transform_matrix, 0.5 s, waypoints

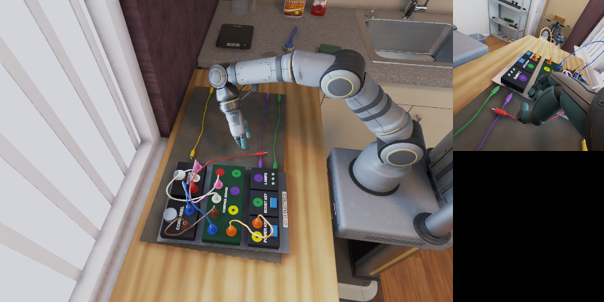R 455 -17 991, -43 -7 -90, -1 100 -7, 11, tips 14 23 91, 14 56 92, 5 37 63. Base. Camera 448 507 1623, 9 -61 -79, -99 -14 -1
matrix: -0.902 -0.015 -0.432 0.455 0.016 0.998 -0.068 -0.017 0.432 -0.069 -0.899 0.991; gripper: 0.011; thumb: 0.014 0.023 0.091; index: 0.014 0.056 0.092; middle: 0.005 0.037 0.063
base: 0.000 0.000 0.000

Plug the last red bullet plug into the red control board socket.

matrix: -0.751 -0.120 -0.650 0.426 -0.095 0.993 -0.073 -0.035 0.654 0.007 -0.757 0.937
